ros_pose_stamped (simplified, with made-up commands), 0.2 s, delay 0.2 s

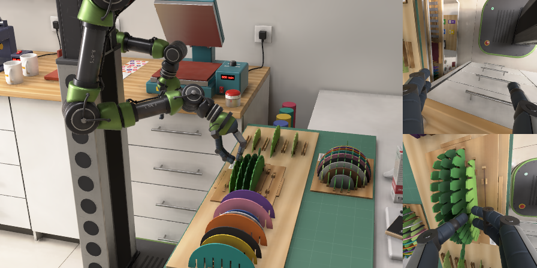R 406 -83 99, 33 0 -94, -94 1 -33, 6, tips 0 -12 145, 12 11 146, -12 11 146. L 109 222 111, 31 0 -95, -95 0 -31, 126, tips 0 75 145, 12 -74 147, -12 -74 147. Base. Camera 768 -1591 859, -27 87 -40, 96 29 -2
right_pose: {position: {x: 0.4055, y: -0.0833, z: 0.0987}, orientation: {x: -0.694, y: 0.700, z: -0.119, w: 0.116}}
right_gripper: {position: 0.0056}
right_thumb: {thumb_x: 0.0000, thumb_y: -0.0119, thumb_z: 0.1449}
right_index: {index_x: 0.0115, index_y: 0.0108, index_z: 0.1464}
right_middle: {middle_x: -0.0115, middle_y: 0.0109, middle_z: 0.1463}
left_pose: {position: {x: 0.1092, y: 0.2219, z: 0.1110}, orientation: {x: -0.699, y: 0.698, z: -0.110, w: 0.110}}
left_gripper: {position: 0.1261}
left_thumb: {thumb_x: 0.0000, thumb_y: 0.0752, thumb_z: 0.1454}
left_index: {index_x: 0.0115, index_y: -0.0741, index_z: 0.1465}
left_middle: {middle_x: -0.0115, middle_y: -0.0741, middle_z: 0.1465}
base: {forward: 0.0000, left: 0.0000, turn_left: 0.000}

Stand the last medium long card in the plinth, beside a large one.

right_pose: {position: {x: 0.4190, y: -0.0141, z: 0.1118}, orientation: {x: -0.701, y: 0.701, z: -0.093, w: 0.092}}
right_gripper: {position: 0.0125}
right_thumb: {thumb_x: 0.0000, thumb_y: -0.0150, thumb_z: 0.1446}
right_index: {index_x: 0.0115, index_y: 0.0144, index_z: 0.1463}
right_middle: {middle_x: -0.0115, middle_y: 0.0136, middle_z: 0.1463}
left_pose: {position: {x: 0.1090, y: 0.2220, z: 0.1110}, orientation: {x: -0.699, y: 0.698, z: -0.111, w: 0.110}}
base: {forward: 0.0000, left: -0.0001, turn_left: 0.000}
